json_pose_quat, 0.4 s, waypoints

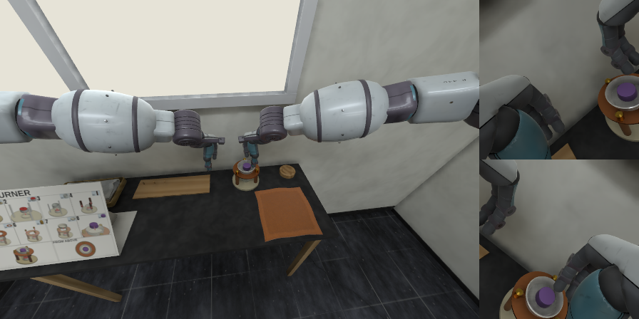R 680 -104 225, -3 0 -100, 99 17 -3, 50, tips 22 23 153, 30 93 155, 6 93 155. L 676 71 226, -3 1 -100, -99 15 3, 50, tips 21 -23 153, 30 -93 154, 5 -93 155. Base. Head -5 42. Camera 160 -8 693, 74 -6 -67, -9 -100 0
{"right": {"position": [0.680, -0.104, 0.225], "rotation": [0.012, -0.644, -0.765, 0.009], "gripper": 0.050, "thumb": [0.022, 0.023, 0.153], "index": [0.030, 0.093, 0.155], "middle": [0.006, 0.093, 0.155]}, "left": {"position": [0.676, 0.071, 0.226], "rotation": [0.009, 0.652, -0.758, -0.013], "gripper": 0.050, "thumb": [0.021, -0.023, 0.153], "index": [0.030, -0.093, 0.154], "middle": [0.005, -0.093, 0.155]}, "base": [0.000, 0.000, 0.000], "head": [-0.087, 0.733]}

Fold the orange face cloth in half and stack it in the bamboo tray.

{"right": {"position": [0.679, -0.103, 0.225], "rotation": [0.015, -0.644, -0.765, 0.014]}, "left": {"position": [0.675, 0.072, 0.226], "rotation": [0.012, 0.652, -0.758, -0.017]}, "base": [-0.002, -0.059, -0.002]}
